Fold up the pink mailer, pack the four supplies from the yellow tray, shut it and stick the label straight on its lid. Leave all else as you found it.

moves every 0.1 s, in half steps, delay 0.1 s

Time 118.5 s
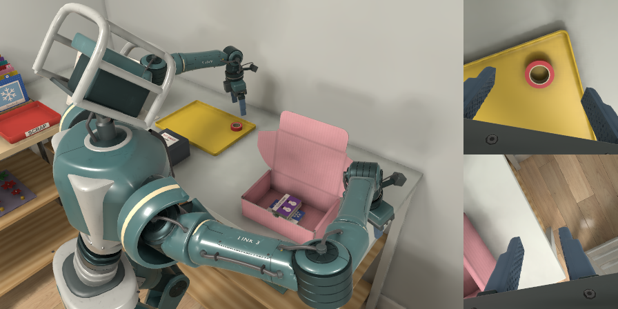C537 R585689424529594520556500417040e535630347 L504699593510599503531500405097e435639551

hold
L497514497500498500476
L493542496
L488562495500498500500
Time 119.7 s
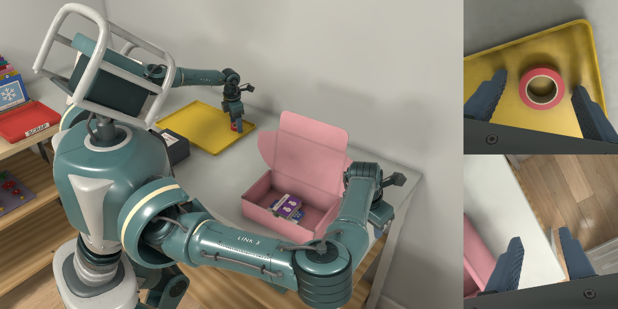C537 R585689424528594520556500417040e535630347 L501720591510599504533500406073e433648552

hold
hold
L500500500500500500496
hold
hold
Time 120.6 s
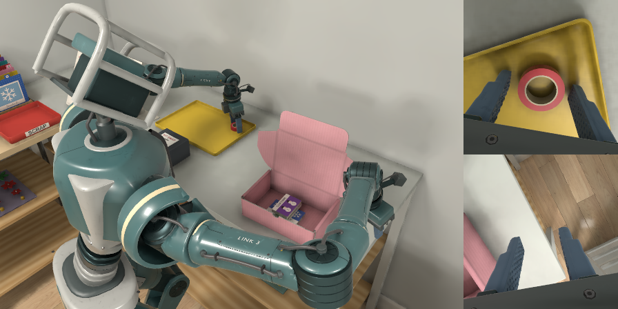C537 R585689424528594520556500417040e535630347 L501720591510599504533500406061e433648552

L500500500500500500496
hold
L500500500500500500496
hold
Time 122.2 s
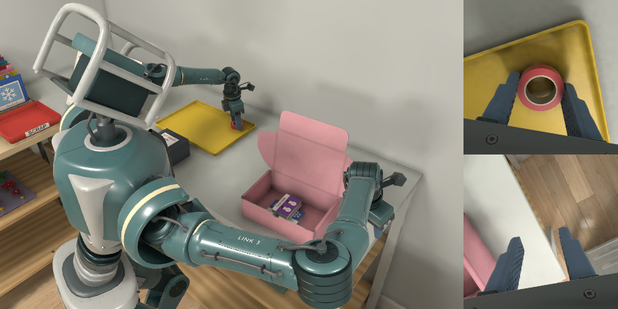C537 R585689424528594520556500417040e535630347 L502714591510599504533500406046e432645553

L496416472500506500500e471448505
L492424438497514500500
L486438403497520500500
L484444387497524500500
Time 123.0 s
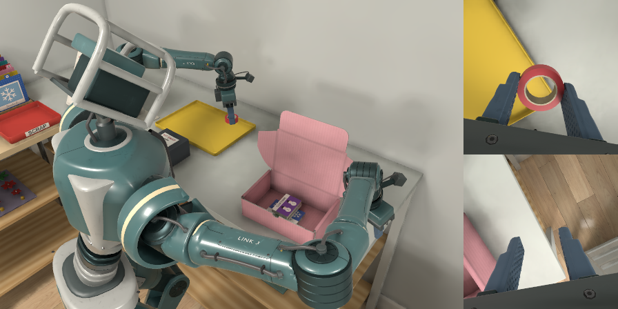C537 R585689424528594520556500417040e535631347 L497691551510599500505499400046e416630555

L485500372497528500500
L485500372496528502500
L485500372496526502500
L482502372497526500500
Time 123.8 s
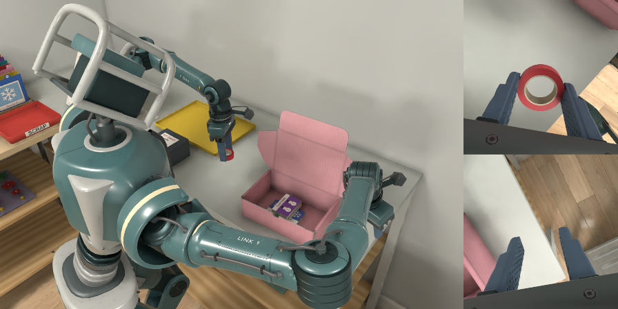C537 R585689424529594520556500417040e535631347 L498691500508600494466497406046e435624548

L589508433500518497500
L589508435500518497500
L591508437501518496500
L592508435501518496500
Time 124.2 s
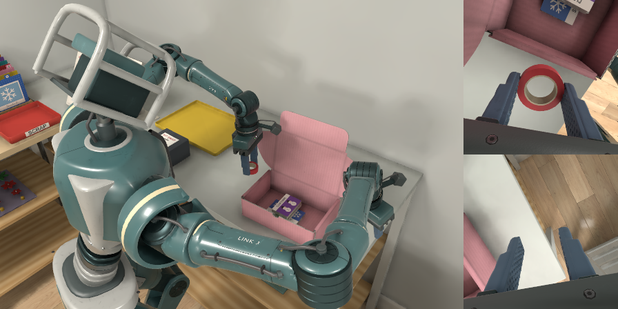C537 R585689424529594520556500417040e535631347 L517693486508600494454498411046e455627536

L591508434501518499500
L591508437501518499500
L584508441501518496500
L552506464
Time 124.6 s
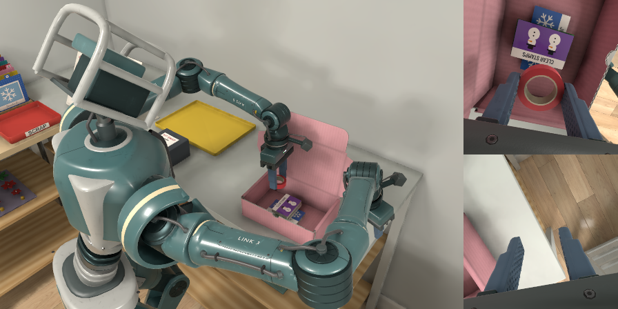C537 R585689424529594520556500417040e535631347 L535695473507600494443499418046e468630522

L519502488500504497500
hold
hold
hold
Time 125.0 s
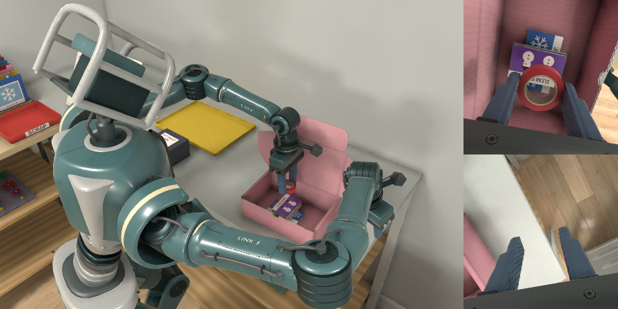C537 R585689424529594520556500417040e535631347 L539695470509599494440500420046e473632515

hold
L501524501
L501550501
L500560500e506522497
L500554500
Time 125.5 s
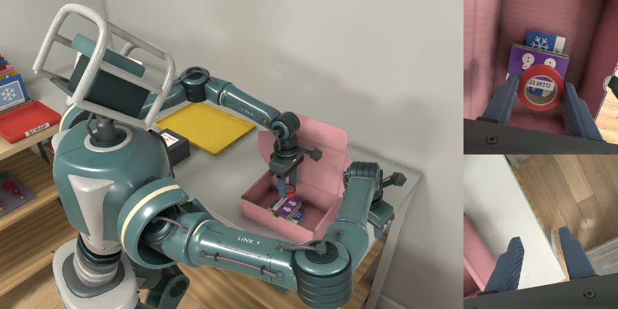C537 R585689424528594520556500417040e535631347 L539700470508599494440500420046e473635515

L500540500
L500526500
L499520499
L500518500
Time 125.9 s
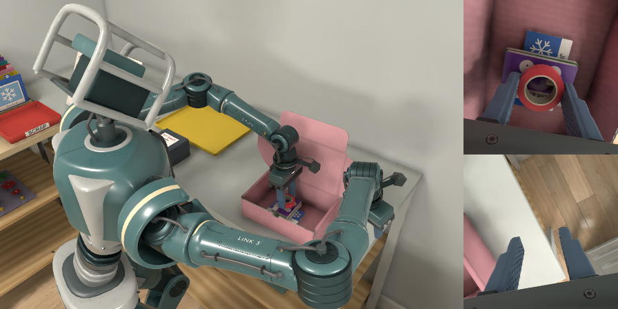C537 R585689424528594520556500417040e535631347 L539710470508599494440500420046e474639515

L500510500
hold
L500502500
hold
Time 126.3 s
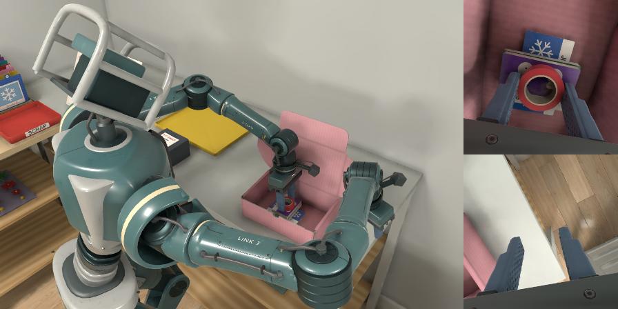C537 R585689424529594520556500417040e535631347 L539712470509599494440500420046e474640515

L500502500500500500516
hold
hold
L500498500
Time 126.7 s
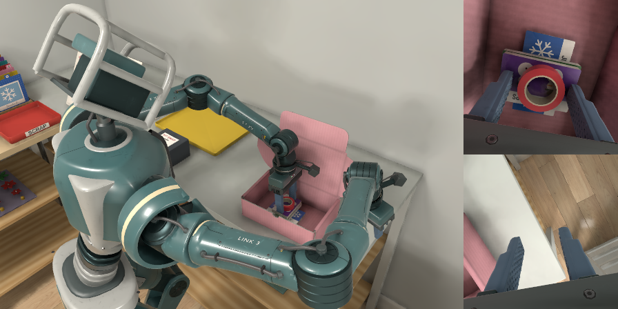C537 R585689424528594520556500417040e535631347 L539712471509599494440500420062e474640515

hold
L500498500
L500492500
L500460500
L497426503500498500500
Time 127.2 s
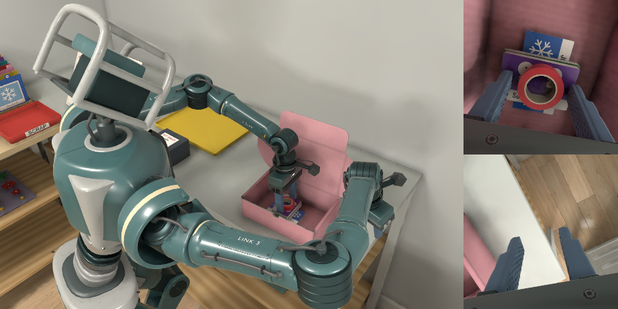C537 R585689424528594520556500417040e535631347 L539711470508599494440500420062e474640515

L475426518499494499500
L448446536497490500500
L423466557496484499500
L405480571494480497500
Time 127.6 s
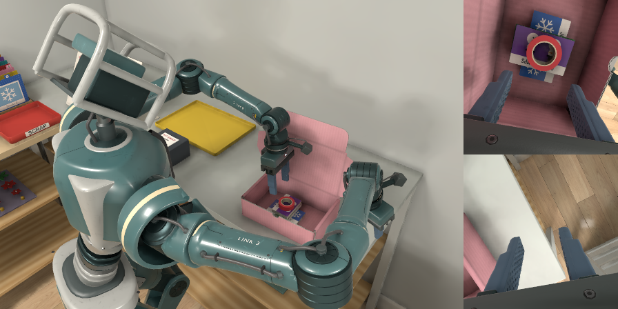C537 R585689424528594520556500417040e535631347 L531696476510599493445500417062e468631522

L396486575493478499500
L394488577493478499500
L394488577493480499500e377488577
L397488574493478499500
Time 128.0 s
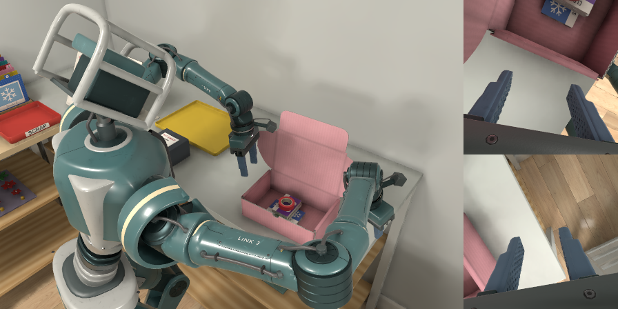C537 R585689424528594520556500417040e535631347 L509693492514598490459496409062e447627542

L411490570496470496500
L432492568498462496500
L464496560503450494500
L492498553505436491500
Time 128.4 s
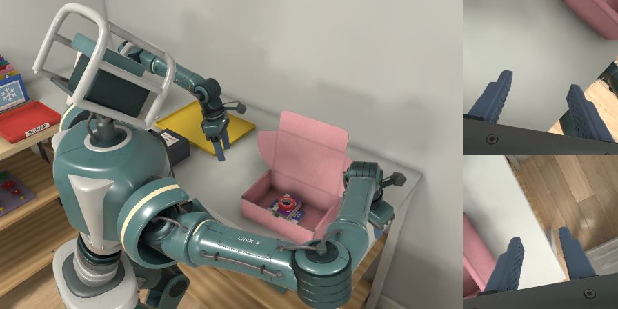C537 R585689424528594520556500417040e535631347 L491690507521597491483495402062e421627554

L505498548507432490500e482488499
L506498549508432491500e491484498
L506496549508430491500
L506496546507436490500
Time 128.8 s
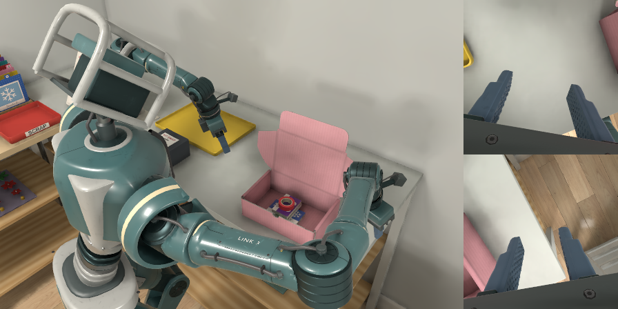C537 R585689424528594520556500417040e535631347 L492690518528595510534499406062e415625554

L501500528505460494500
L500500508
hold
L500500500
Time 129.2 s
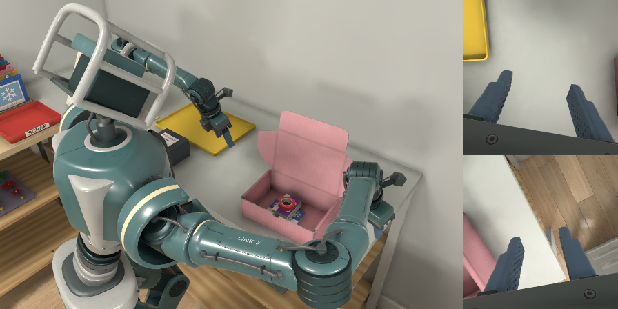C537 R585689424528594520556500417040e535631347 L493689523528594520556500417062e416624554

hold
B499497503
B498492507
B497486512
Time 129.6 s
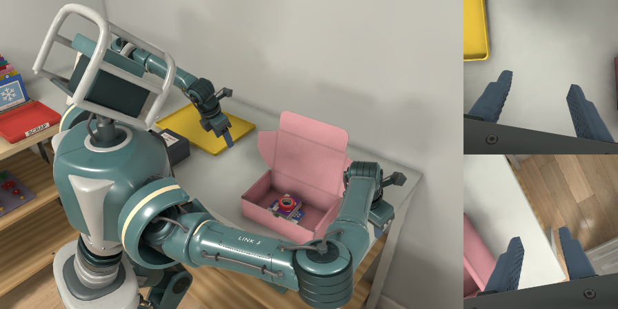C537 R585689424528594520557500418040e535631347 L492690523528594520556500417062e415624553

B496481517
B495477522
B495473526
B494470529
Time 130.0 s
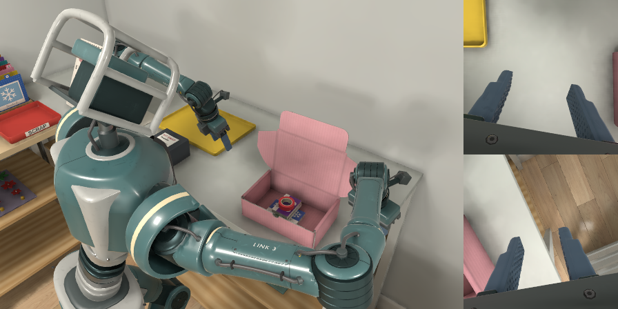C537 R588689425527594521561500421040e542631345 L490690518527594521561500421062e412624545

B493467531
B493465532
B493465533
B493465533
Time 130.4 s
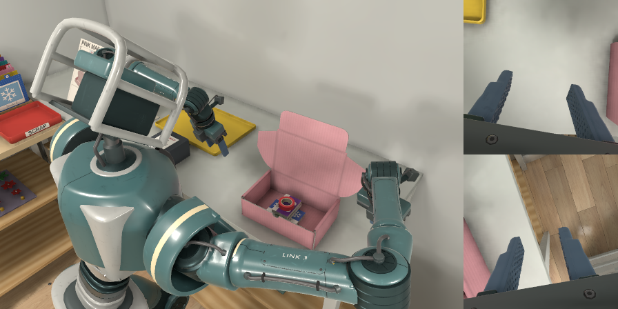C537 R594689426525594524569500427040e555631343 L487689510525594524568500427062e407624530

B493465533
B494467532
B494470529
B494473525
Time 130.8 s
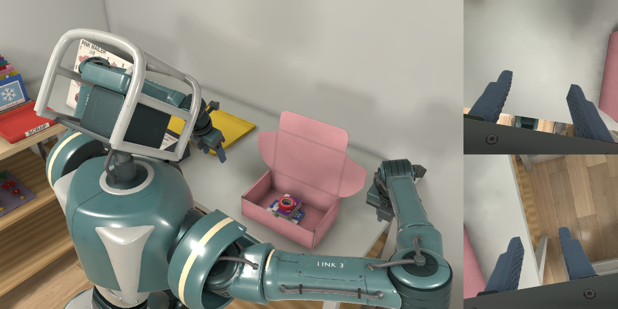C537 R599689429522594526576500435040e569631342 L484689502522594526575500434062e403624513

B495476522
B496481518
B497486513
B498492508
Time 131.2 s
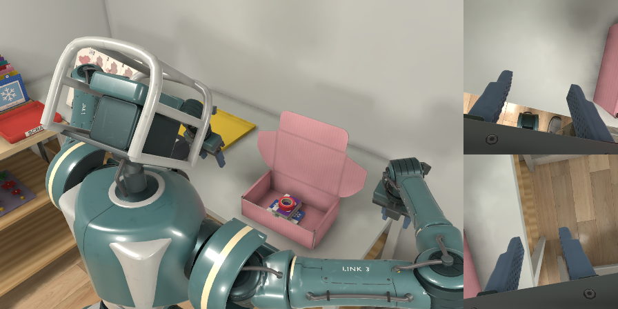C537 R603689431521594528580500440040e580631342 L483690496520594528580500439062e401624499

B499497503
hold
hold
R491494509512472501460 L538506470494500506460
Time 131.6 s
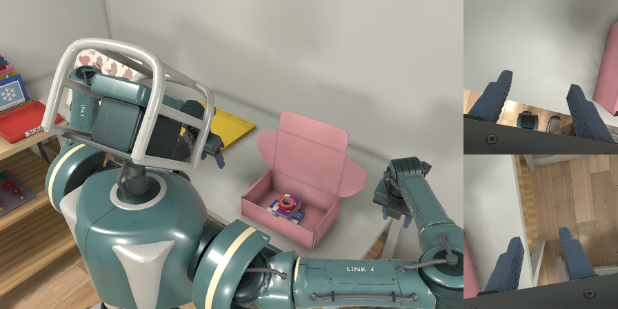C537 R603689431520594528580500440040e581631342 L483690495520594528580500440062e401624499

R483490518523444501500 L578510438487500509460
R484490520529434503500 L594512426485500510460
R480488522530432502500 L591512428485500510460e625494487
R478486523530432502500 L591512428485500510460e622498477
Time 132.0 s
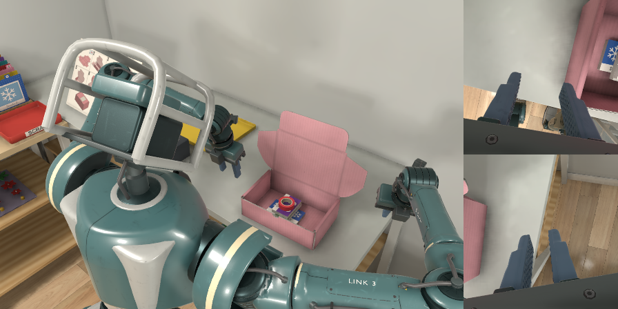C537 R599686435504587549597508477015e580635336 L499692483514597519580500440040e420623499

R479488520530434502500 L590512427485500510464
R480488522530434502500 L591512428485500510500
R478486523530432500500 L585510434487500509500
R478486523530432500500 L552506458491500505500
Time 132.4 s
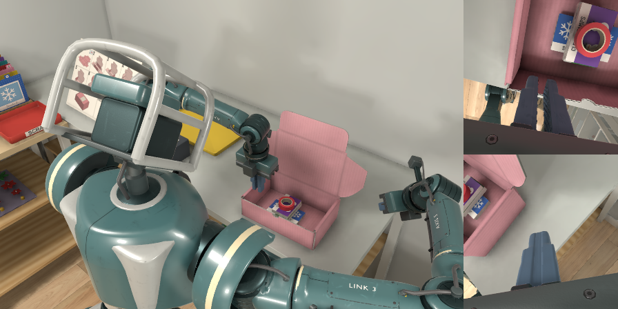C537 R595683440475574562595507529000e580639335 L519694467505600508580501440004e446625493

R479488520528436501500
R484490513517460502500
hold
R499500498502498499500 L500500500
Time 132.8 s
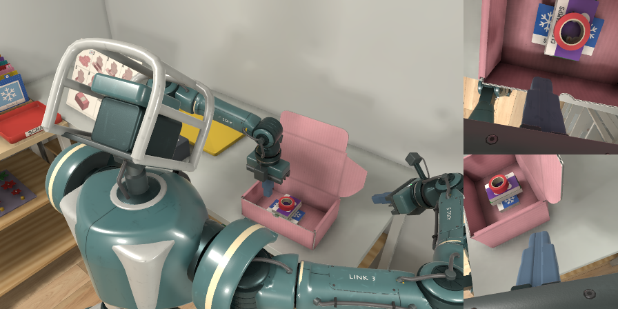C537 R592681443452564560578500562000e583642344 L524695463504600505580500440000e454627489

hold
hold
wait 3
L498500501
hold
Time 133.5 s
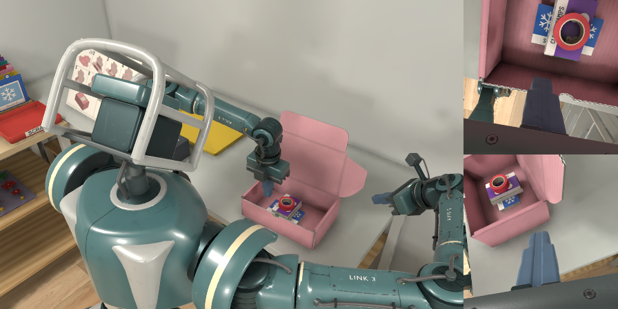C537 R591681443452564560578500562000e583642344 L524695463504600505580500440000e454627489

hold
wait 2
Re502512499
R501502502e502524499
Re502524499 L500500500
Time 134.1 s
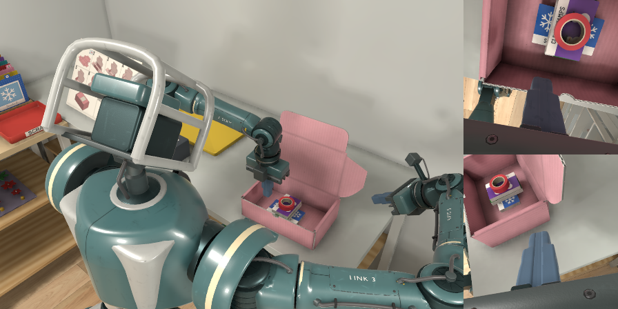C537 R591681443452564560578500562000e583643344 L523695463504600505580500440000e454626490

Re500528500 Le500506500
Re499530503
Re499530503
Re497528499
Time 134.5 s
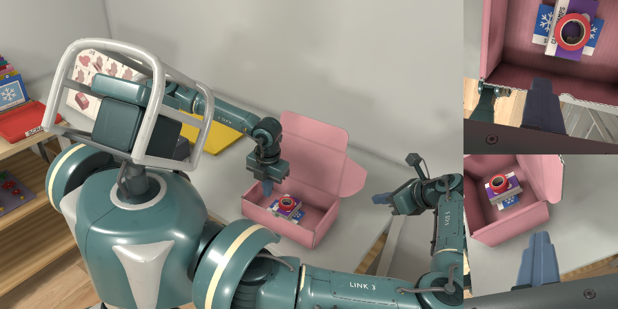C537 R592681443452564560578500562000e583651344 L523695463504600506580500440000e453627490

Re498526501
Re497528504 Le499494498
Re497532506
Re496528505
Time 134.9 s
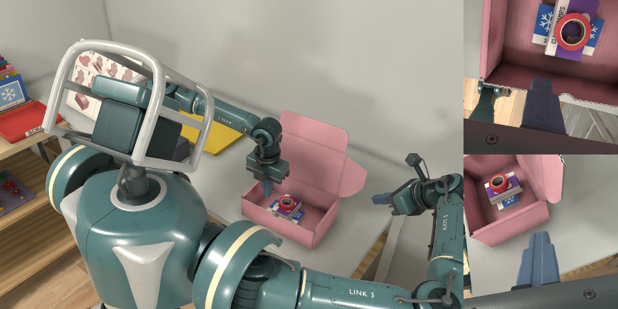C537 R592681443452564560578500562000e582657345 L523695464504600505580500440000e453626489

R500502500498502501500e495534507 L500502500
Re494536510
R505504509501496502500e495532525 L500510500
R520510537505486504500e499524571 L500538500
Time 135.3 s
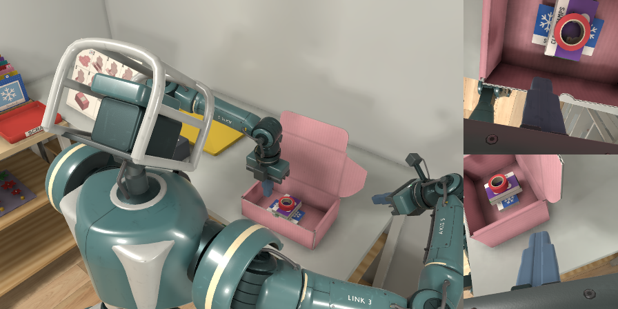C537 R592681443453564560579500562000e581663346 L524695463504600505580500440000e454626489

R531518563506478506500 L500564500
R527516563506480506500 L500560500
R518510547505484504500 L500544500
R515508535504488503500 L499534498
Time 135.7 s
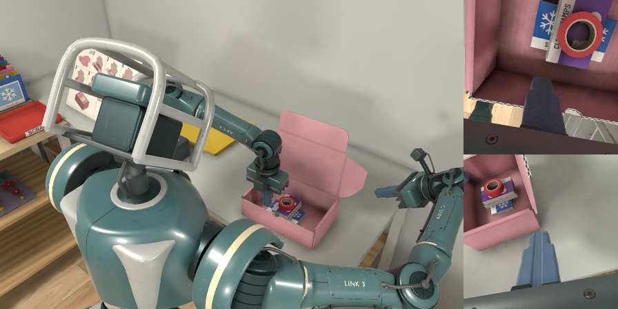C537 R597684454443560556570501571000e581666366 L524706464504600505580500440000e455632490

R515510537504488503500 L500534500
R506512540503490501500 L500538500
R476514545500494500500 L500546500
R453520548500498500500 L499550498
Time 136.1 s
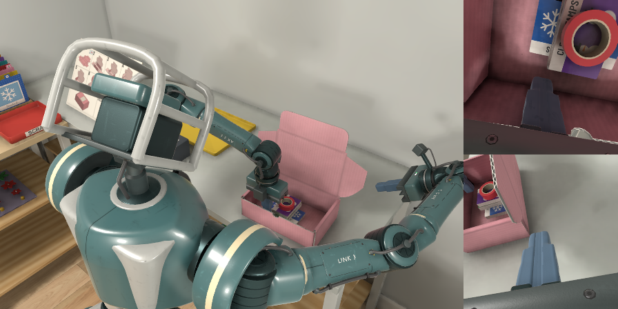C537 R600686462436557552563500578000e577660385 L524714464504600506580500440000e456636490

R443524551 L500544500
R448518542 L500532500
R465508503 L500518500
R485502467500502500500
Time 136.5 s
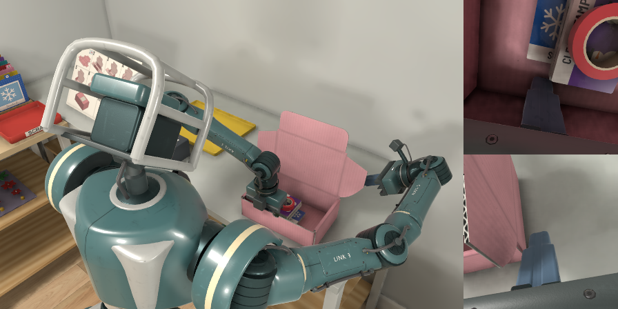C537 R588690472436557551562500578000e575665387 L523721463504600506580500440000e458640490

R489496454500504500500
R481494456500508500500
R472496465500524500500e508532405
R466496475500538500500e502528394
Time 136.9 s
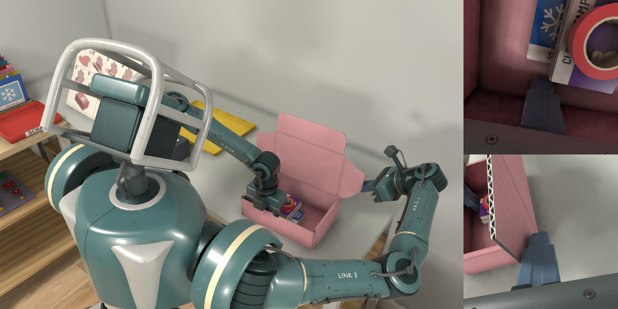C537 R584690464438558553565500576000e578671372 L523721463504600506580500440000e458640490

R455496488499550498500e500510395
R440496503499558498500e498498408
R436498521500560500500 L500520500
R447498540501556502500
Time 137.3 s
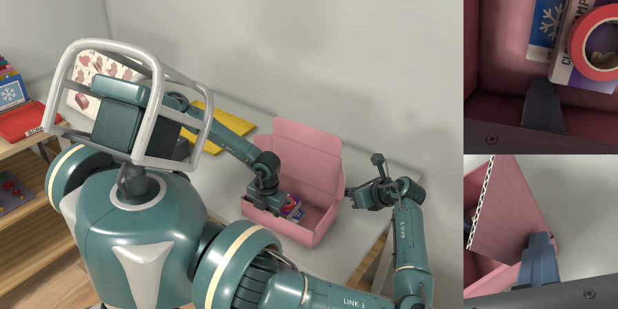C537 R574689460463559572588499547000e579674349 L524721463504600506580500440000e458640490

R460500553501552502500
R479502566503550501500
R496504568503544501500
R501502545500524500500
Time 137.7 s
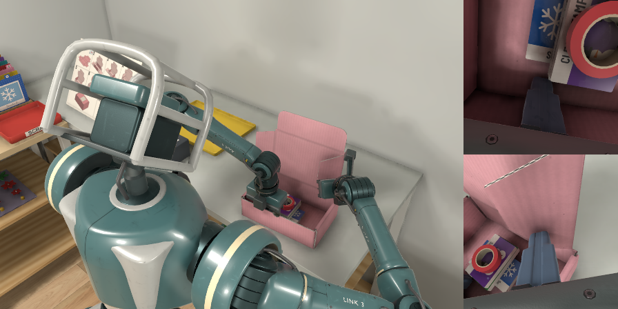C537 R566689470494558581600500508000e578675353 L524721464504600506580500440000e458641490

R504500507500500500500
R508500459500472500500e503490451
R512496425498454501500e503480421
R518484411491462500500
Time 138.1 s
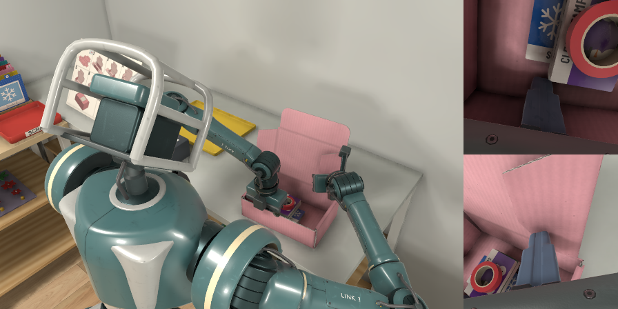C537 R566689471494558581600500507000e578676354 L524721464504600506580500440000e458640490

R520470410482482496500
R514460404472502495500
R508458405469518494500
R504472441479516495500
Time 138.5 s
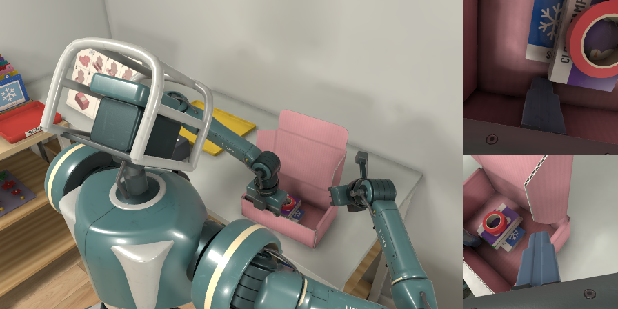C537 R569682448486570570598500519000e579663335 L524721464504600506580500440000e458640490

R504492482
R504502500
hold
hold
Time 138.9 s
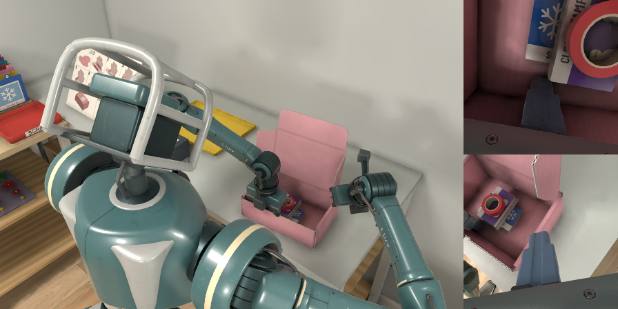C537 R569680443490574567599500514000e579661334 L524721464504600506580500440000e458640490

hold
hold
R504502503
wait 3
L500490500516496487500
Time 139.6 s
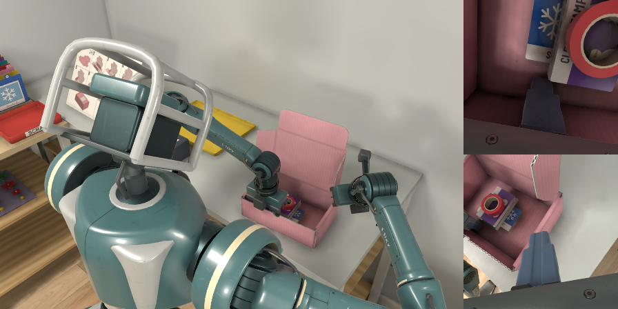C537 R569680443490574567599500514000e579661335 L524721464504600506580500440000e458640490

L501460506532492471500
L499430512537496459500
R494500501496504500500 L491418514531504456500
R473512510480520504500 L476416522514514458500
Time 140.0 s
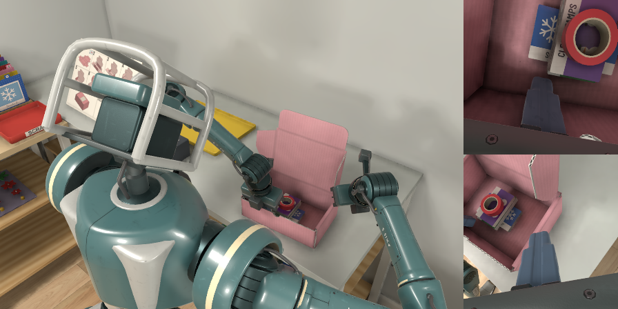C537 R569680443491574566599500514000e579662335 L523711465526592528581495441000e452627491

R450524518465536507500 L457420534497522465500e368464546
R439526522459546508500 L437436548488528477500e338480544
R438524520457548509500 L425456559488534486500e325494529
R438524520457548509500 L433466566493542488500
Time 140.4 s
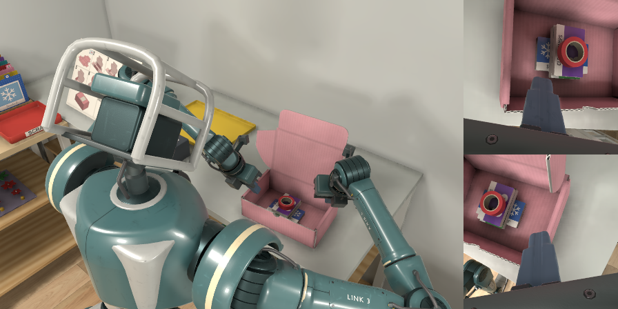C537 R560684446499587550599506491000e581665352 L514696472549584521568478431000e429623498

R438526520456546508500e484488627 L450472568501546486500
R444524519461542507500e484468602 L471476564510548485500
R451522515465538507500e483462582 L487482557517548484500
R463532511473530505500e486466558 L494482553520548482500
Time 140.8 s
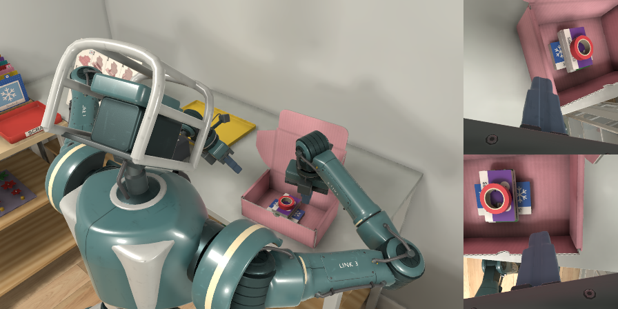C537 R547689450505598519590504456000e579663379 L503689486561579502539472412000e398625498

R480552506486514503500e494490519 L494484553522548481500e458550498
R496568500 L494482553522548481500e469562501
R502576499501500502500 L494482556522550481500e479570502
R499578498 L493482558522554481500e493564504
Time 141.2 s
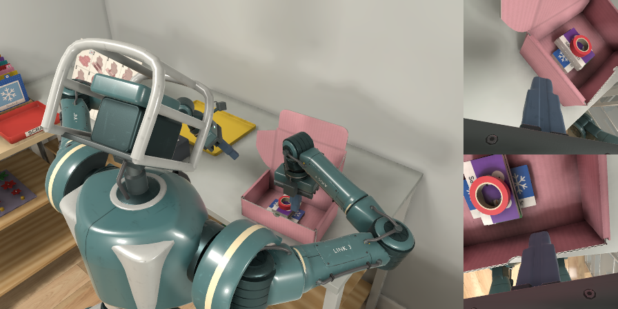C537 R542702452504600505583499444000e577662385 L501685499571570488497486401000e388639498

R497574499 L506490562517552482500e522550511
R500568500 L533500569511546483500
R500556500 L552512567503538485500
R499540498 L557518563501530488500
